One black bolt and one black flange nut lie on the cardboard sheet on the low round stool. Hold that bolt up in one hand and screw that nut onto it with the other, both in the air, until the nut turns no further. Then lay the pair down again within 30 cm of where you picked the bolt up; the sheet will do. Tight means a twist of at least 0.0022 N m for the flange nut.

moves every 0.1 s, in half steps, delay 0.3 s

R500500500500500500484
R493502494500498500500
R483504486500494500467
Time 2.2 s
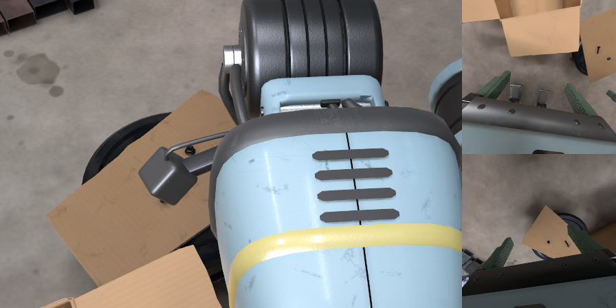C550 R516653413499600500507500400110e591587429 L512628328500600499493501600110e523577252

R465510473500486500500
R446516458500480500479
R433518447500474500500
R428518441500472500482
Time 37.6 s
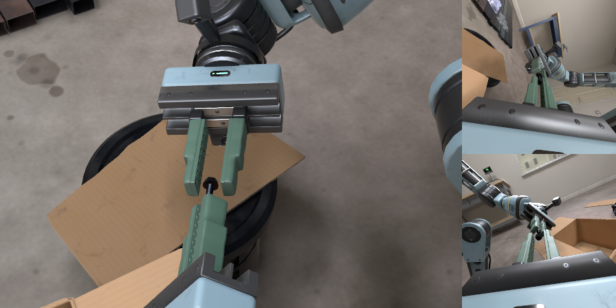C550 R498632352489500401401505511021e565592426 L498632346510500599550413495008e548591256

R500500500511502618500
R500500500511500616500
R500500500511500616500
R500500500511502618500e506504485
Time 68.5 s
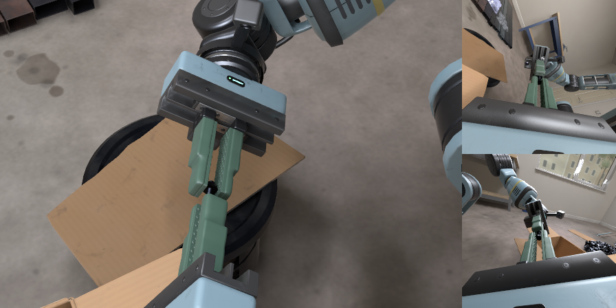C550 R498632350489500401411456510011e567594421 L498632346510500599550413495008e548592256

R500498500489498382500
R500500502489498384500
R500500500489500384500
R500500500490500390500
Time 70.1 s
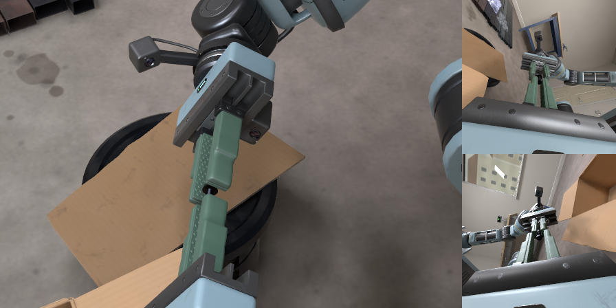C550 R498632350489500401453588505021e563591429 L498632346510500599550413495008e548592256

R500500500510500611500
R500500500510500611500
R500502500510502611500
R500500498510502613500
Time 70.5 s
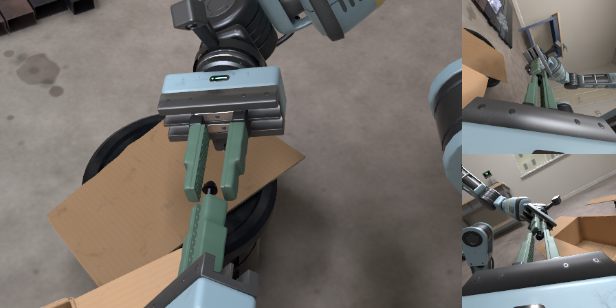C550 R498632350490500401403521510021e566593424 L498632346510500599550413495008e548592256

R500500498509500597479
R500500500502500519500e499498506
R500500500493500435500
R500500500491498395500
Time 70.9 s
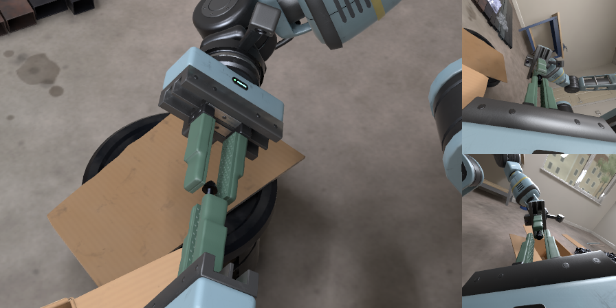C550 R498632350490500401427432508021e569595418 L498632346510500599550413495008e548592256

R500500500490498387500
R500500500490498387500
R500500500490500389500
R500500500490500389500
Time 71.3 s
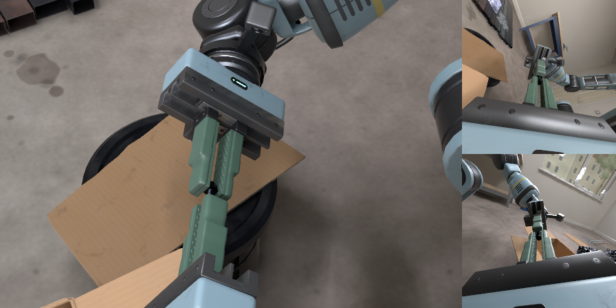C550 R498632350490500401412454509011e568594420 L498632346511500599550413495008e548592256

R500500500490498389500e483488527
R500500500490498387500
R500500502490498387500
R500500500501500504500
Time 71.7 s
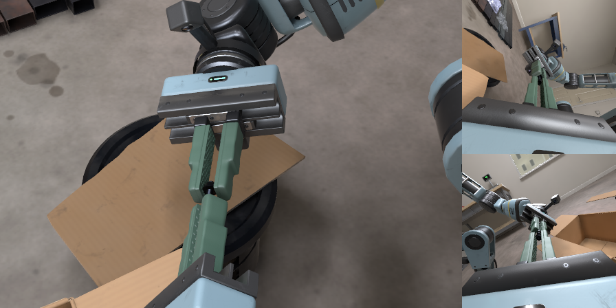C550 R498632350489500401407537510011e566593425 L498632346510500599550413495008e548592256

hold
hold
hold
hold
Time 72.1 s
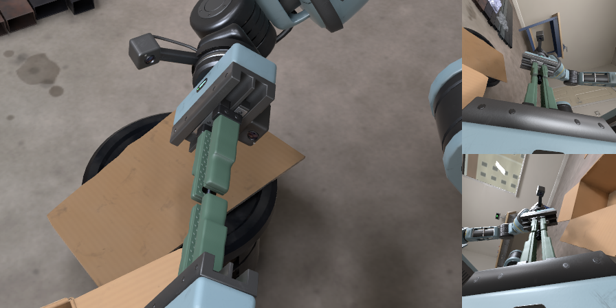C550 R498632350490500401437577507011e563591428 L498632346510500599550413495009e548592256

R500500500496500458500
R500500500492500416500
R500500500491500401500e482488522
R500500500492500407500
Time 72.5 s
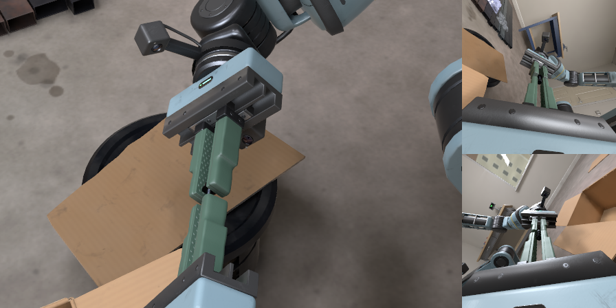C550 R498632350490500401432573507011e564591427 L498632346510500599550413495009e548592256

R500500500494500441500
hold
R500500500501500496500
hold
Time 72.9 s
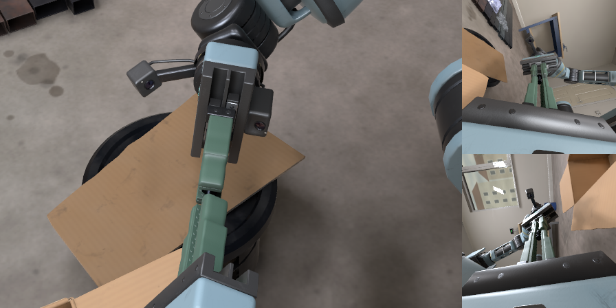C550 R498632350489500401489599501011e561589431 L498632346510500599550413495008e548591256

R500500500
L500500500500500500522
hold
hold
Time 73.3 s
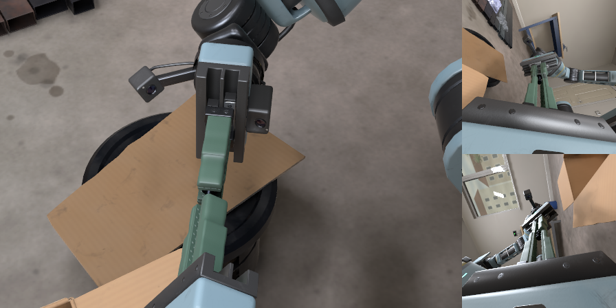C550 R498632350489500401498600501011e561589432 L498632346510500599550413495008e548591256

hold
R500500502 L500500498
R501500515 L498500491
R501502531503500505500 L496500481
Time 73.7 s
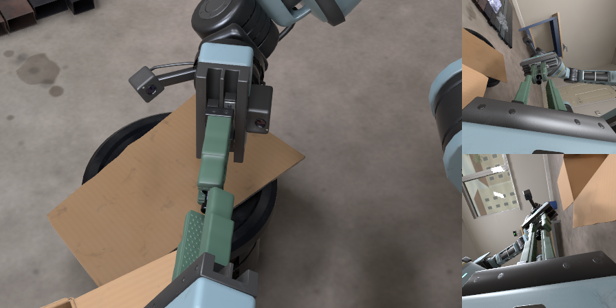C550 R498632350489501401498600501011e561589432 L498632346510500599550413495030e548591256

R497518555515504524500 L497500462
R488534573528508546500 L496500448
R485544579539508561500 L493500443
R481548580545508569500 L493500445
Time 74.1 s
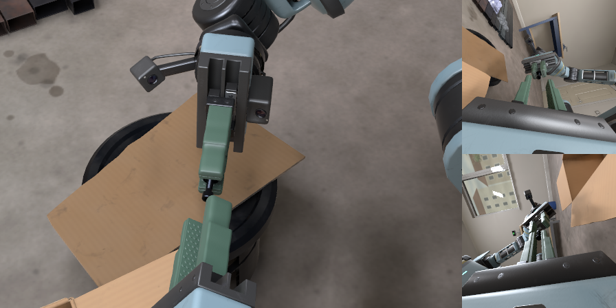C550 R498633355489502401494600503011e561588433 L498631343510500599550413495030e548591255

R479550577549504570500 L496500458
R479550577551500568500 L498500473
R479550577554494565500 L498500489
R479550579557490561500 L499500498
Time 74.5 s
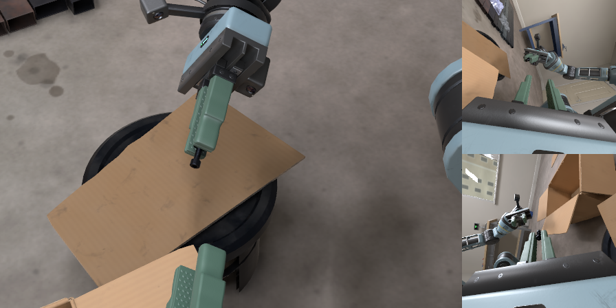C550 R494643372477525406452581533011e566585440 L496632331510500599550413495030e549590249

R482556576556488557500
R484562566550488549500e502502499
R489570545535490533500
R492574523519494517500
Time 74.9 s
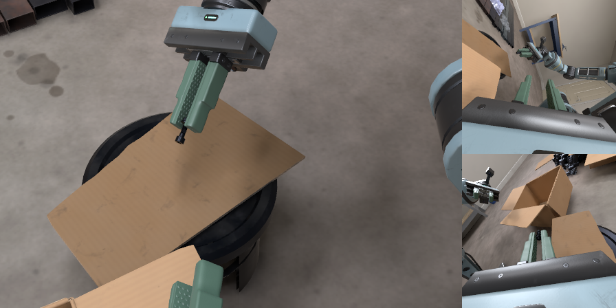C550 R490653390465548420421530553011e570582443 L496631329510500599550413495030e549590247

R496572507509498506500
R500566500
R500548498
R500528498
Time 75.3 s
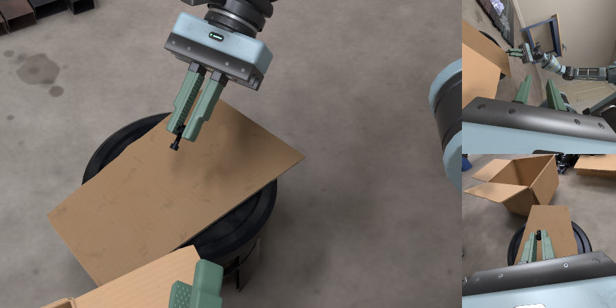C550 R488667398459556429414501551011e568586439 L496631329510500599550413495030e550590247

R500514500500500500500
hold
hold
R500498500
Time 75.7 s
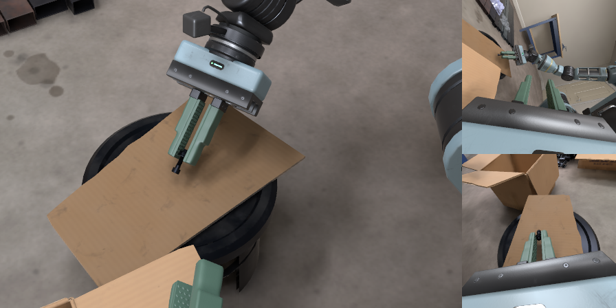C550 R488678398458557430414500551011e562590431 L496632329510500599550413495030e550590247

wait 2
R500504500500500500509
R500508500
R500512498
R500518498
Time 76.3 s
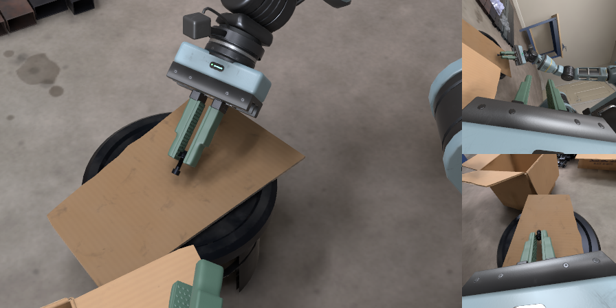C550 R488678398458557430414500551011e562590430 L496632329510500599550413495030e550590247

R500516498
R502512500
R506508501
R504504501
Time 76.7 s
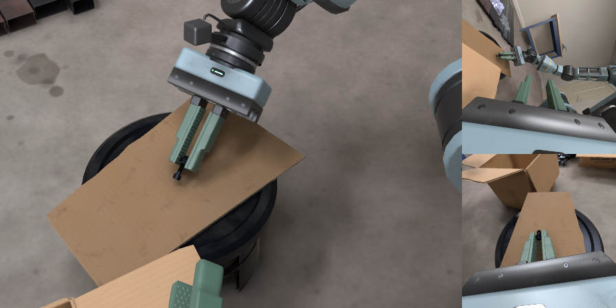C550 R488681398458557430414500551012e559591428 L496632329510500599550413495030e550590247

hold
R500502498
hold
hold
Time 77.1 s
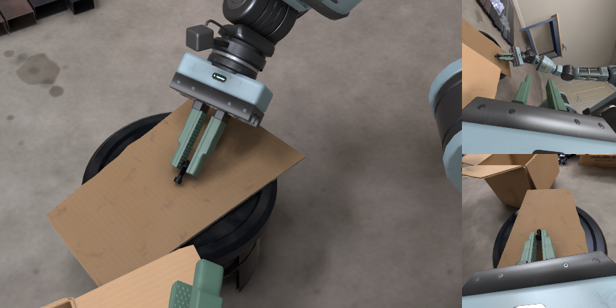C550 R488683399458557430414500551012e558591426 L496631329510500599550413495030e550590247

hold
R500500500500500500522
hold
hold
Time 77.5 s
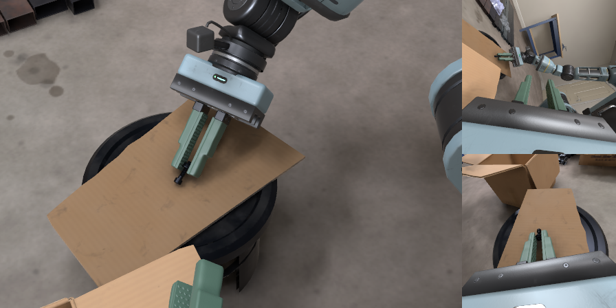C550 R488683398458557430414500551012e558591426 L496632329510500599550413495030e550590247

hold
R500498502
R502488507
R507474514
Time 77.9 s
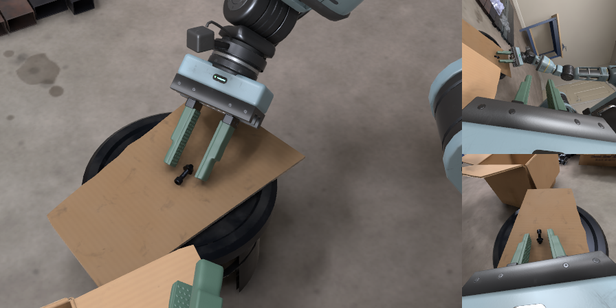C550 R488683398458557430414500551034e558591426 L496632329510500599550413495030e550590247

R513450524
R517428531
R521418534
R519420533e549452570
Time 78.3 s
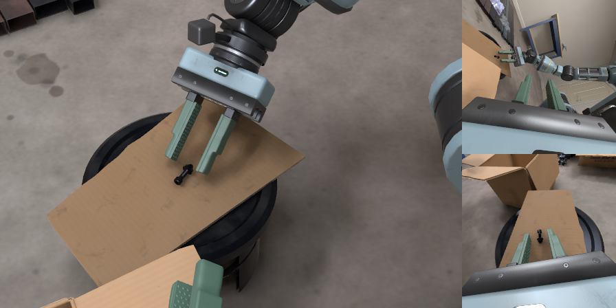C550 R489680400458557430414500551034e561590429 L496632329510500599550413495030e550590247

R512438526
R509462514
R502482507
R501494504
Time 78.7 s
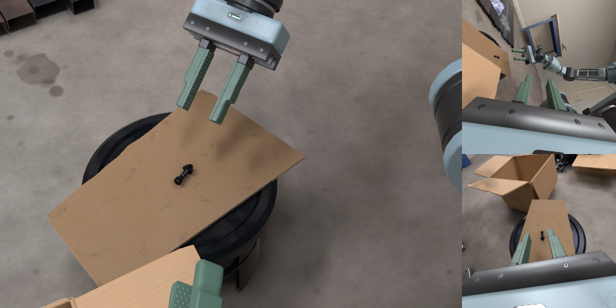C550 R493665405458557430414500551034e574582444 L496631329510500599550413495030e550590247

hold
hold
hold
hold
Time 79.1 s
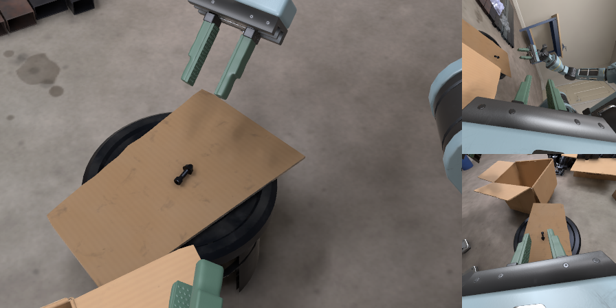C550 R494658408458557429414500551034e577578448 L496632329510500599550413495030e550590247

hold
hold
hold
hold
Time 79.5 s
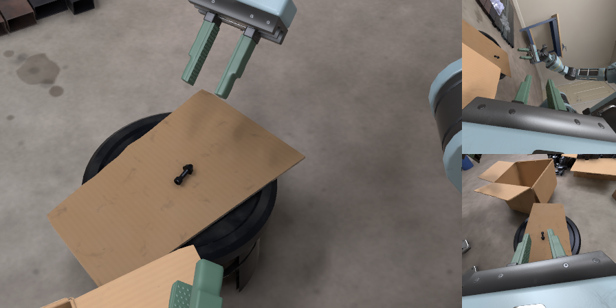C550 R494658408458557429414500551034e577578448 L496632329510500599550413495030e550590247

hold
hold
hold
hold
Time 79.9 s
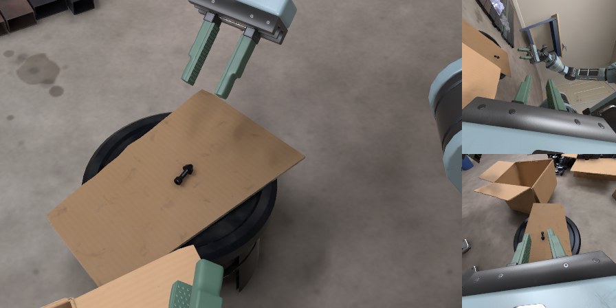C550 R494658408458557429414500551034e577578448 L496632329510500599550413495030e550590247

done
